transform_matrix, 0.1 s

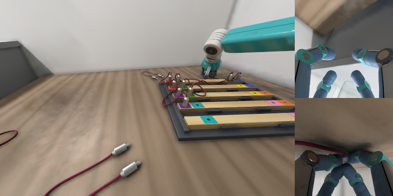R 718 -373 17, 57 -41 -71, 82 28 50, 1, tips 0 -11 120, 14 0 122, 0 4 116, -5 0 117. L 463 459 212, 52 23 -82, -81 -16 -56, 34, tips 0 24 123, 24 0 123, 0 -24 123, -24 0 123. Base. Head -3 32. Camera 167 -4 199, 85 -4 -52, -5 -100 0
right matrix: 0.012 0.818 0.575 0.718 0.869 0.276 -0.411 -0.373 -0.495 0.505 -0.708 0.017; gripper: 0.001; thumb: 0.000 -0.011 0.120; index: 0.014 0.000 0.122; middle: 0.000 0.004 0.116; ring: -0.005 0.000 0.117
left matrix: 0.264 -0.812 0.520 0.463 -0.959 -0.165 0.230 0.459 -0.101 -0.560 -0.823 0.212; gripper: 0.034; thumb: 0.000 0.024 0.123; index: 0.024 0.000 0.123; middle: 0.000 -0.024 0.123; ring: -0.024 0.000 0.123
base: 0.000 0.000 0.000
head: -0.052 0.550

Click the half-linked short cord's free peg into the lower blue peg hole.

right matrix: 0.011 0.820 0.573 0.718 0.869 0.275 -0.411 -0.373 -0.494 0.502 -0.710 0.014; gripper: 0.000; thumb: 0.000 0.017 0.094; index: -0.027 0.000 0.075; middle: 0.000 -0.028 0.081; ring: 0.028 0.000 0.079
left matrix: 0.264 -0.813 0.520 0.464 -0.959 -0.165 0.230 0.459 -0.101 -0.559 -0.823 0.212; gripper: 0.035; index: 0.024 0.000 0.124; middle: 0.000 -0.023 0.123; ring: -0.024 0.000 0.124
